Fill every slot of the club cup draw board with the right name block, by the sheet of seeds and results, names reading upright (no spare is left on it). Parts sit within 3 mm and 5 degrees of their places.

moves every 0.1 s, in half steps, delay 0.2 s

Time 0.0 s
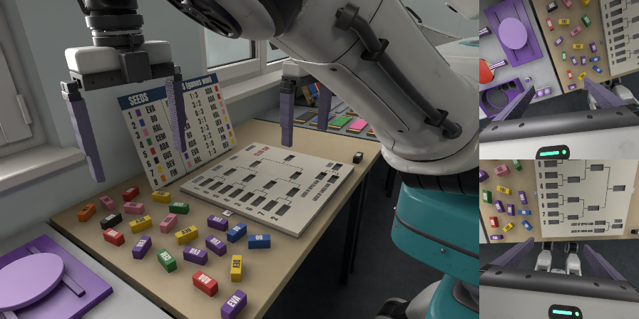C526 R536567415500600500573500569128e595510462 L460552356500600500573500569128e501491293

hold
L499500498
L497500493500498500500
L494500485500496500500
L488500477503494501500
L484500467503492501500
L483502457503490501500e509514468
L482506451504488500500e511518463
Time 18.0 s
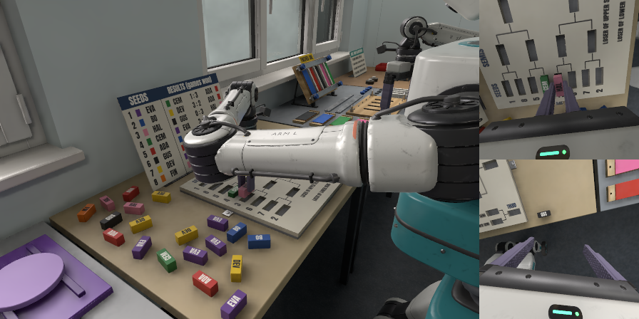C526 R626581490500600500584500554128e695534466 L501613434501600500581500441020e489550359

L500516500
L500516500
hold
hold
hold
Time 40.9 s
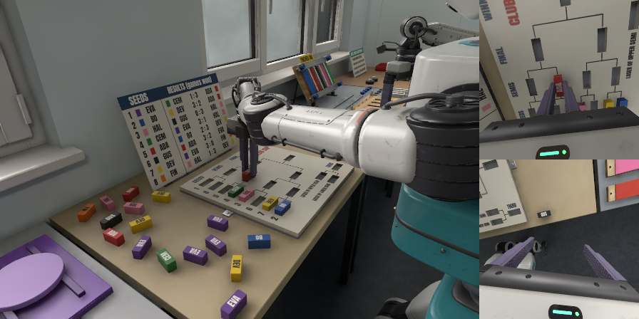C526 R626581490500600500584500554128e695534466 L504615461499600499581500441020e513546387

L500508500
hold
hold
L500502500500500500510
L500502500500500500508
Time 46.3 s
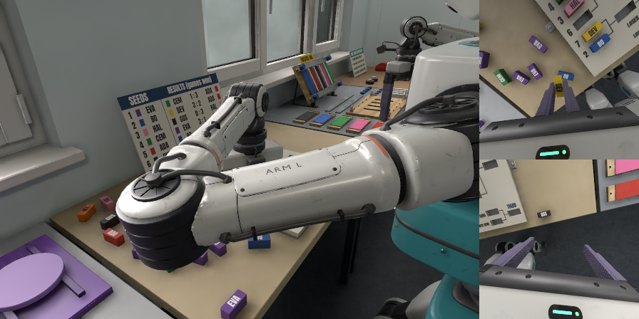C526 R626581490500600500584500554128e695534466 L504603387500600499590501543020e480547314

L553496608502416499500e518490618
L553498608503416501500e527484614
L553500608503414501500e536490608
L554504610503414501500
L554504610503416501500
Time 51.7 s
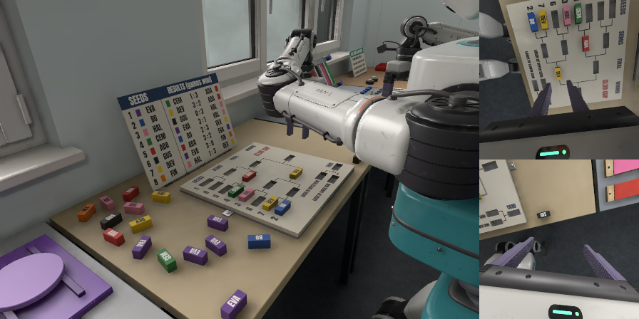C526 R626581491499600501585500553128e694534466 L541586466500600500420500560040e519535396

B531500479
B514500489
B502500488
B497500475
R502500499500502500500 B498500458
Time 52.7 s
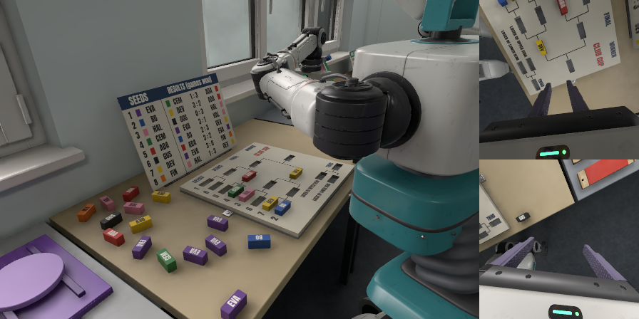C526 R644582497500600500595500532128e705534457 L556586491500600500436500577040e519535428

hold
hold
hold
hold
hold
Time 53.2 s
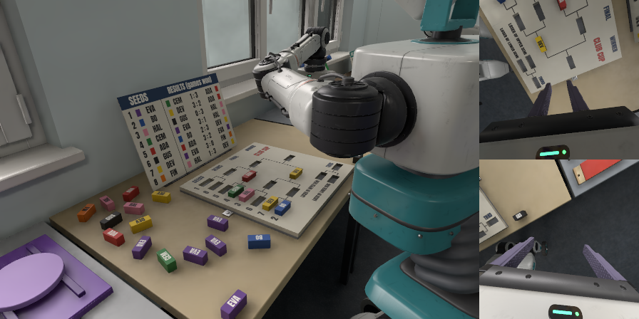C526 R646582496500600500595500530128e706534455 L557586492500600500437500578040e519535429

L485504478500506500503
L465508452500512500500
L443512430500518500500e400524463
L435516414500524500500e389506451
L429518406497526499500e385486437
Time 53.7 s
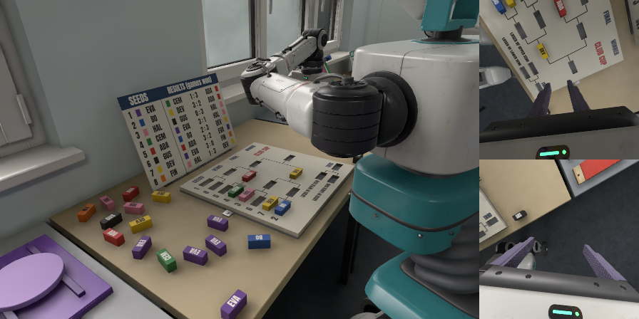C526 R646582496500600500595500530128e706534455 L552587485500600501442499582043e512537427

L428516404497526499500e398492432
L428516404497526499500e412510428
L430518403497526499500e420520421
L430518403498526501500e426518414
L428518404498526501500e434510408
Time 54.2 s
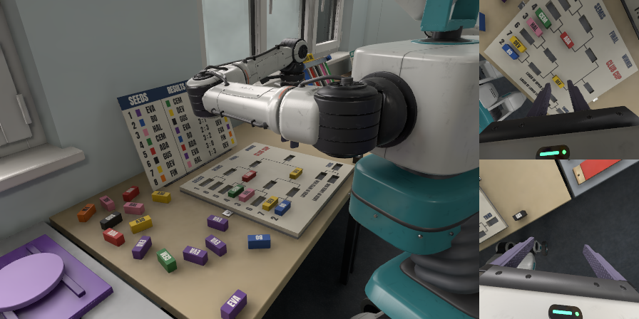C526 R646581496500600500595500530128e706534455 L533592459500600501464499593043e483538409

L429516406496526500500
L429516406497526499500
L428518404498526501500
L428516404498526501500
L429516406498526501500
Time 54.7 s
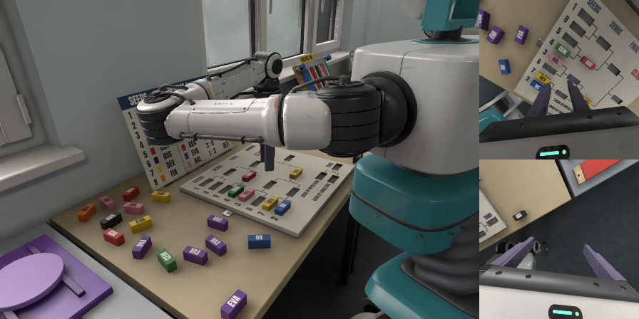C526 R646582496500600500595500530128e706534455 L514596433501600501488499599043e465542381

L429516406498524501500
L431518405498524501500
L432516407498526501500
L429516406498526501500
L429516406498526501500
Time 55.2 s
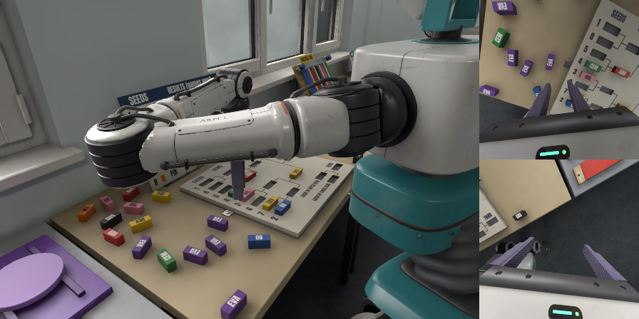C526 R646582496500600500595500530128e706534455 L495601407500600501512499599043e460541344

L429516406498526501500
L432516409498524501500
L444512426498520501500
L461510447498516501500
L476514473
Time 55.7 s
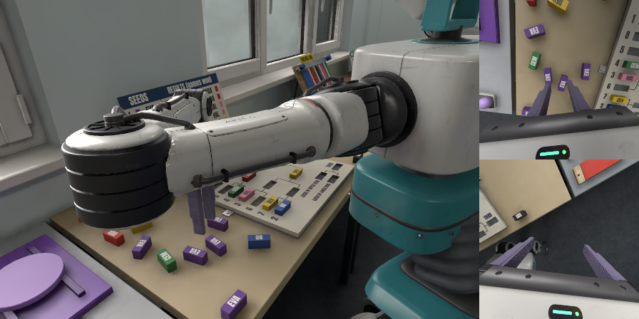C526 R646582496500600500595500530128e706534455 L476605382500600500534499594043e473531309

L489516494
L496512502
hold
hold
hold
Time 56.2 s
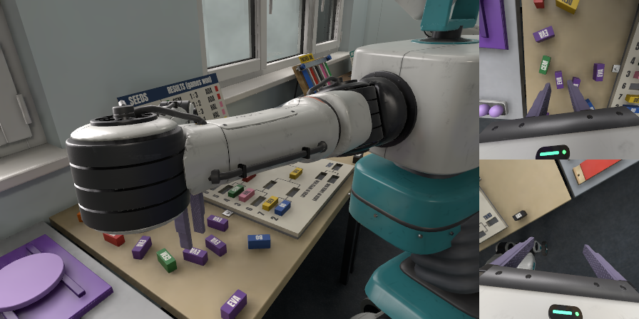C526 R646582496500600500595500530128e706534455 L471608377500600500539500592043e478528303

L499522503500502500500
L499544503500504500500
L498548501
L498538501501502502482
L500526500
L502516499
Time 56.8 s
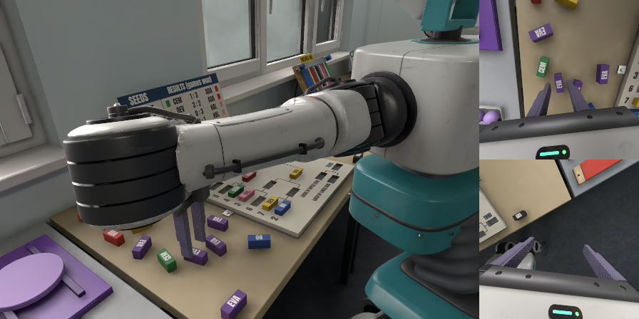C526 R646582496500600500595500530128e706534455 L471616377500600500541500591043e476529305

L500508500
L500502500
hold
L500500500500500500475
hold
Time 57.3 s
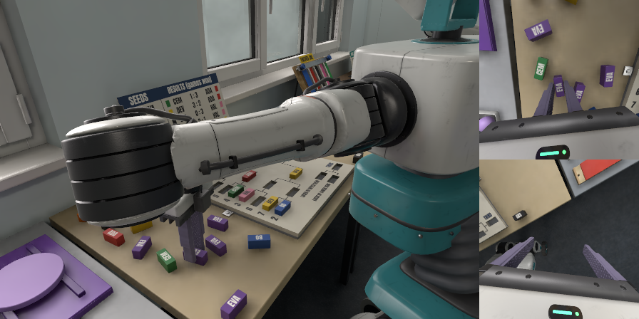C526 R646582496500600500595500530128e706534455 L471620377500600500542500591025e475529306

hold
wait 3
L500466500e508504488
L500434504500502500500
L501428528499516498500
L499440556499536498500
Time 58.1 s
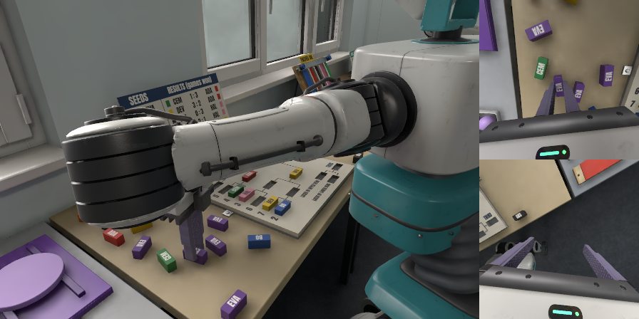C526 R646581496500600500595500530128e706534455 L471617377499600500542500591020e476529305

L499460587500556500500
L499480608500570500500
L499490617500576500500
L497494620501576502500
L497496620503576501500
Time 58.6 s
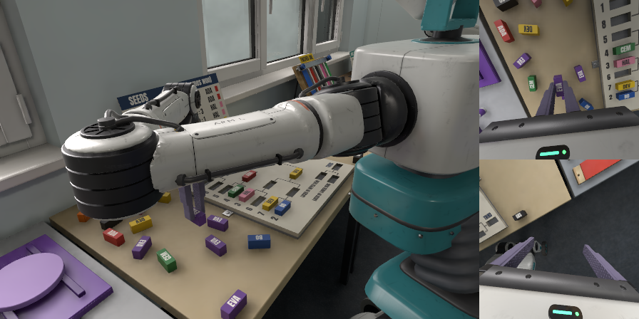C526 R646581496500600500595500530128e706534455 L471603395500600500574500568020e466536320

L499500619503578501500e484518619
L499504617503578501500
L497506618501576502500
L499510617501576502500
L498512616503574501500
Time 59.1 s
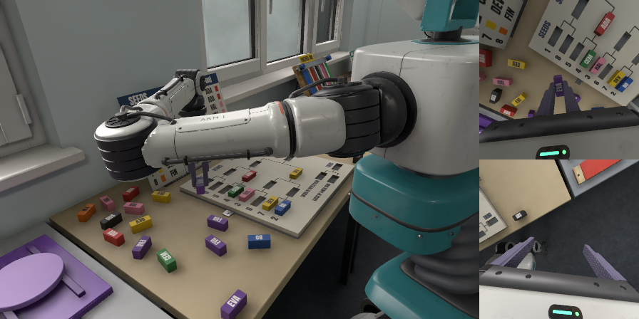C526 R646582496500600500595500530128e706534455 L470603428501600500600499500020e459543354

L498510594503560501500
L497510566503544501500
L499514535503524501500
L501518513
hold
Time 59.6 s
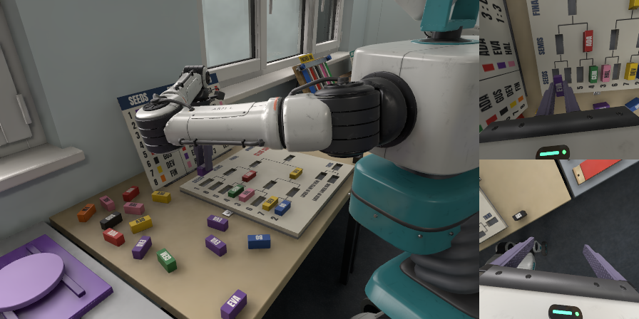C526 R646582496500600500595500530128e706534455 L470605455501600499582499443020e465545381

L500504500
hold
hold
L497516499
L497532499
L498532501
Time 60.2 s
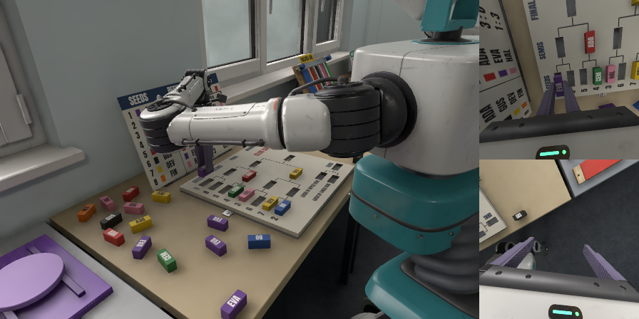C526 R646582496500600500595500530128e706534455 L470608457500600500581500441020e465546382

L498524501501500502500
L500520500
L500518500
L500516500
L500514500
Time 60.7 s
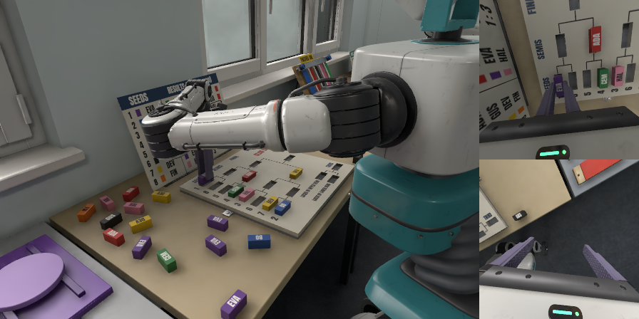C526 R646582496500600500595500530128e706534455 L470615457499600500581500441020e466549382

L500508500
hold
L500500500
hold
L500500500500500500510
L500500500500500500508
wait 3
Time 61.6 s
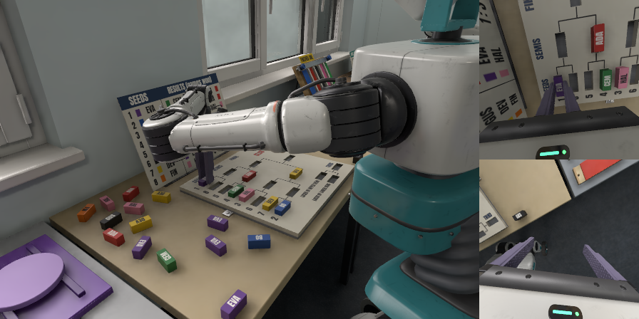C526 R646582496500600500595500530128e706534455 L470618457499600500581500441020e466551382

hold
L500496500
L500476500
L497452497500502500537e495476498
L477440481496510502500e490466487
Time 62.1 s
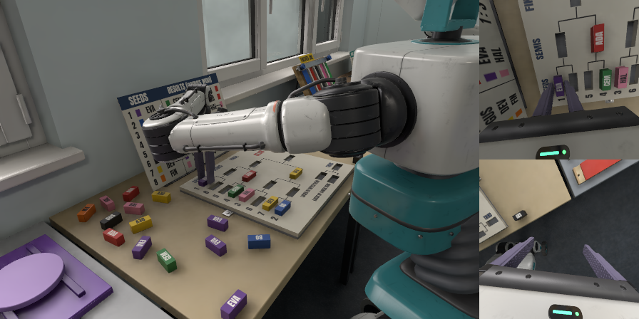C526 R646582496500600500595500530128e706534455 L470617456500600500581500441028e466550382

L452442461493522505500
L423460445492534508500
L404480434490542508500
L392490432489546511500
L389492435490546513500
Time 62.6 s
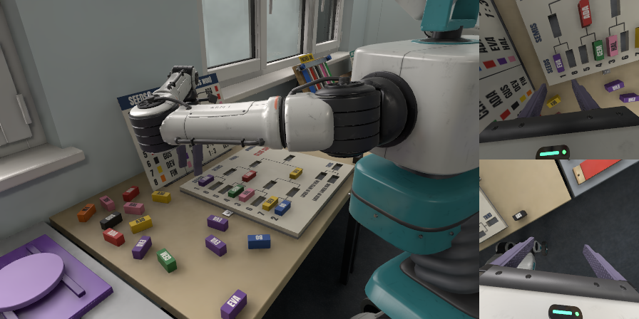C526 R646582496500600500595500530128e706534455 L457604447495600496567501426065e463543376

L388496442493546514500e490484454
L385498448495546515500
L381502454496546517500
L381508458496548517500
L380510465498548516500
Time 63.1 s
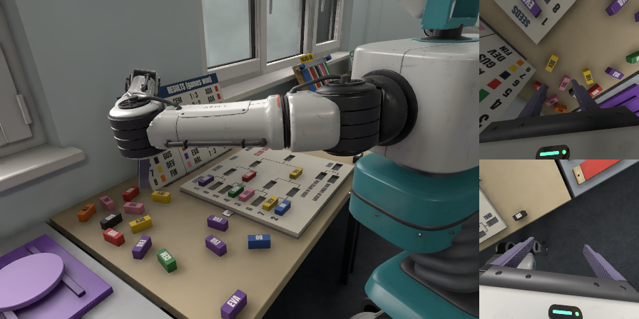C526 R646581496500600500595500530128e706533455 L426602431480598495530501404065e460540363

L382510471500546515500
L402508478499536513500
L430508488500526511500
L462512498500514506500
L487516501
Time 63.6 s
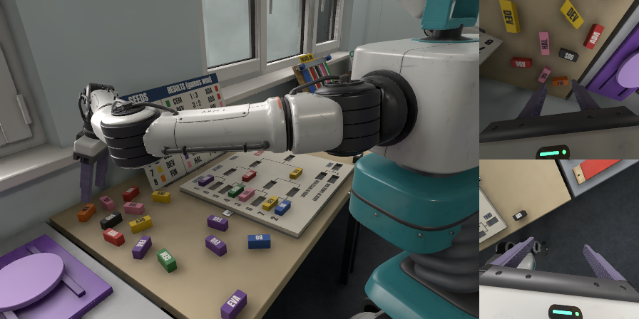C526 R646581496500600500595500530128e706533455 L396605422468595503491500400065e459541357

L499512503
hold
L502500499
hold
L500504500
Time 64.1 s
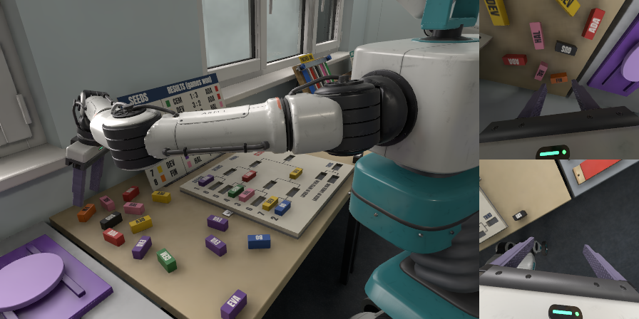C526 R646582496500600500595500530128e706533455 L393607422466594504487500401065e459542358

L493524503
L486544503502500499500
L484546504
L486538502501500502491
L490526502
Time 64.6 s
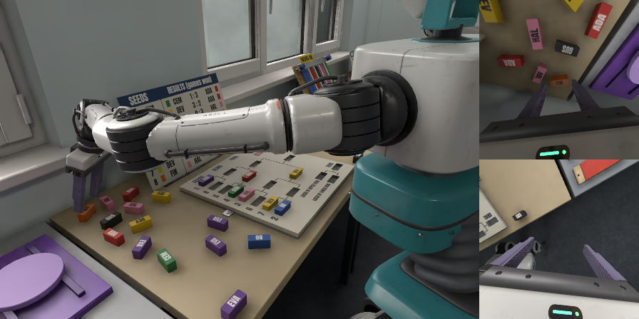C526 R646582496500600500595500530128e706533455 L391614422467594505487500401065e460544359

L494516500
L496506502
L500502500
hold
L500500500500500500460
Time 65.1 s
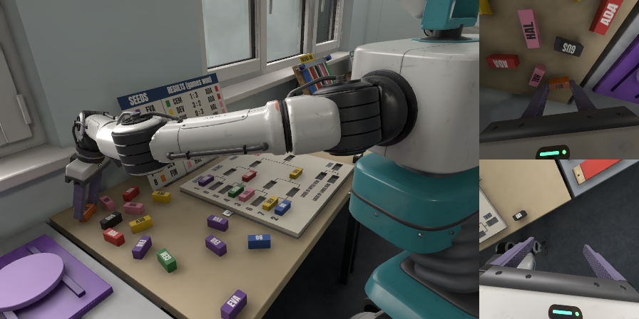C526 R646582496500600500595500530128e706533455 L389619422466594505487500401056e460546362

L500500500500500500460
L500500500500500500490
L500500500500500500490
L500500500500500500490
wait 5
L500468500e496478495
L504436500500496500500e494466492
L524426501499480498500e498472494
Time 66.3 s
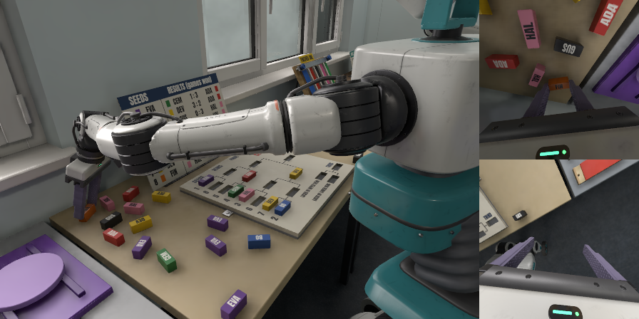C526 R646582496500600500595500530128e706533455 L389619422466594505487500401051e460546362

L546438503499460498500
L572460507499438498500
L593480510500422500500
L601490515500414500500
L602492516499412498500
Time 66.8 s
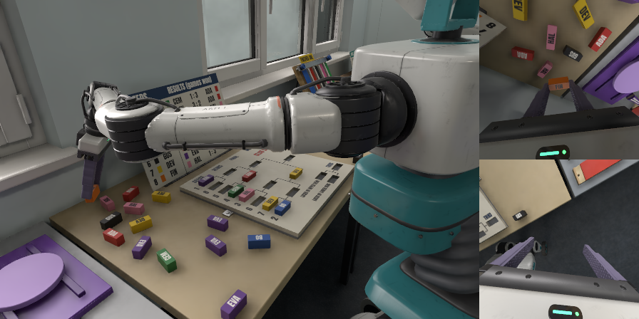C526 R646581496500600500595500530128e706534455 L399603423466594495516501401051e460540361

L602496521498414496500
L603498525499414498500e516500565
L604500526499412498500
L601500530499412498500e520500554
L601504534499414498500e519490553
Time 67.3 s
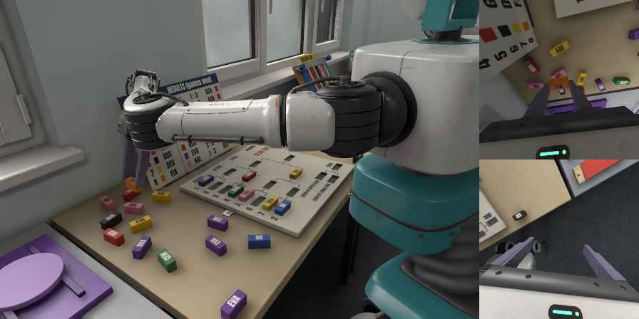C526 R646582496500600500595500530128e706534455 L424601427478594474578501437051e462541375

L599504541500414500500e517476543
L598506544500414500500e517490530
L597506547502414499500e512508523
L594510550502412499500e509514516
L590512552501416497500
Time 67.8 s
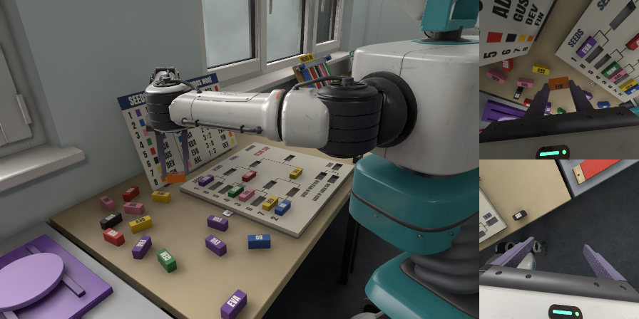C526 R646582496500600500595500530128e706534455 L454602438507594466598501522051e467538388

L573510546501432497500
L551508535500450500500
L527512519500474500500
L509516505500492500500
L500512500
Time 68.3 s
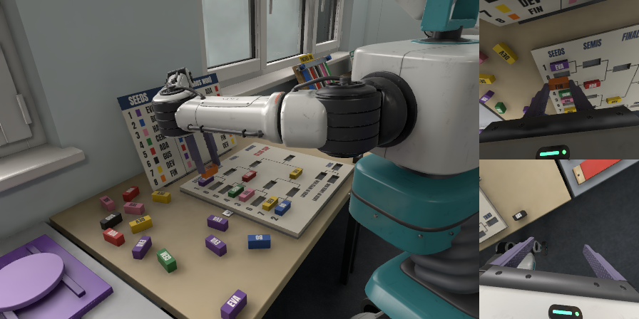C526 R646582496500600500595500530128e706534455 L475604451526594479562500579051e469542391

hold
hold
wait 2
L505510496
L508520492
L506524493
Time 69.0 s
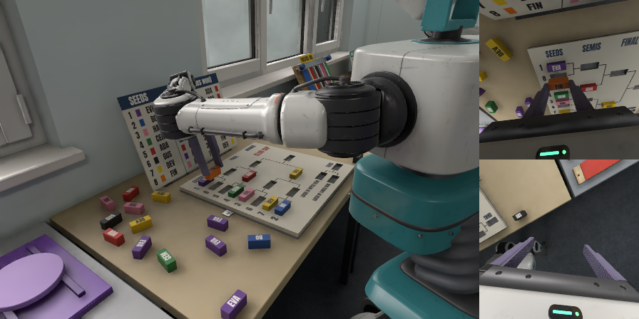C526 R646582496500600500595500530128e706534455 L476607452527594480559500581051e469544391

L505522496
L504518498
L500516500
L500516500
L500516500
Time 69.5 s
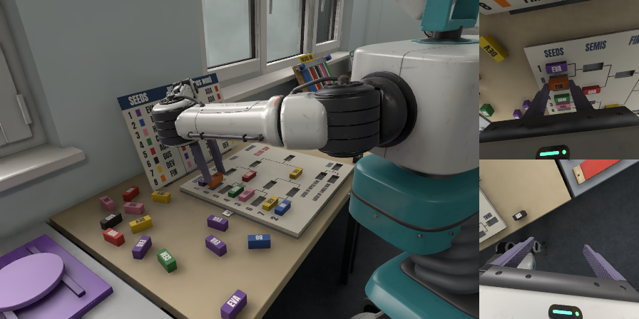C526 R646582496500600500595500530128e706534455 L478612450527594480559500581051e469546389

L500516500
L500516500
hold
hold
L500500500
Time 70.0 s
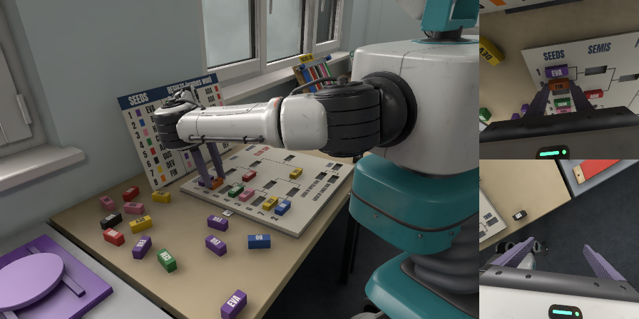C526 R646582496500600500595500530128e706534455 L478617450527594480559500581051e469548389

hold
L500500500502500499510
L500500500502500499508
hold
hold
L500496500
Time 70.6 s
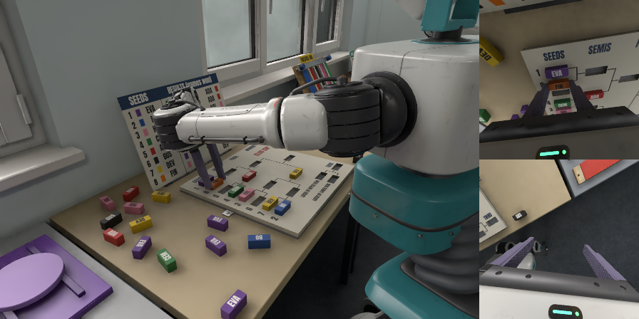C526 R646582496500600500595500530128e706534455 L478617450527594481559499581061e469548389

L500476500
L497452497500500500484
L479444481501500502500
L458450461502498506500e475470456
L434466440506496508500e468474427
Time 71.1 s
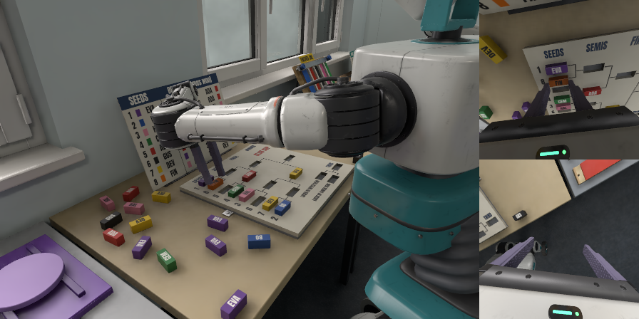C526 R646582496500600500595500530128e706534455 L478612450527594481559499581043e468546388

L419482423509496511500e466482406
L412492417509496511500
L412494417507496512500
L412498417507496512500
L412500417507496512500
